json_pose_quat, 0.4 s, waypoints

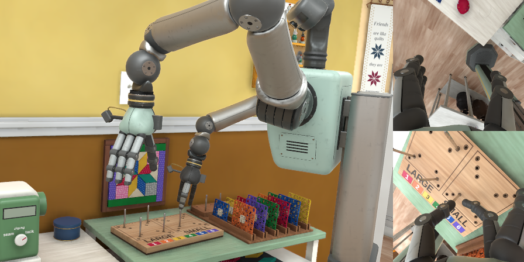R 521 -204 106, 9 31 -95, 35 -90 -26, 12, tips 0 -15 144, 23 103 129, 0 15 147, -23 102 129. L 339 445 382, 0 0 -100, 0 -100 0, 126, tips 0 76 145, 23 -74 147, 0 -74 147, -23 -74 147. Base. Camera -209 1371 635, 40 -91 -14, -91 -41 8
{"right": {"position": [0.521, -0.204, 0.106], "rotation": [0.146, -0.972, -0.167, -0.073], "gripper": 0.012, "thumb": [0.000, -0.015, 0.144], "index": [0.023, 0.103, 0.129], "middle": [0.000, 0.015, 0.147], "ring": [-0.023, 0.102, 0.129]}, "left": {"position": [0.339, 0.445, 0.382], "rotation": [0.001, 1.000, 0.000, 0.000], "gripper": 0.126, "thumb": [0.000, 0.076, 0.145], "index": [0.023, -0.074, 0.147], "middle": [0.000, -0.074, 0.147], "ring": [-0.023, -0.074, 0.147]}, "base": [0.000, 0.000, 0.000]}

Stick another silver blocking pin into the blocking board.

{"right": {"position": [0.520, -0.205, 0.103], "rotation": [0.139, -0.974, -0.167, -0.069], "gripper": 0.016, "thumb": [0.000, -0.019, 0.147], "index": [0.023, 0.102, 0.130]}, "left": {"position": [0.341, 0.445, 0.382], "rotation": [0.000, 1.000, 0.000, 0.000]}}
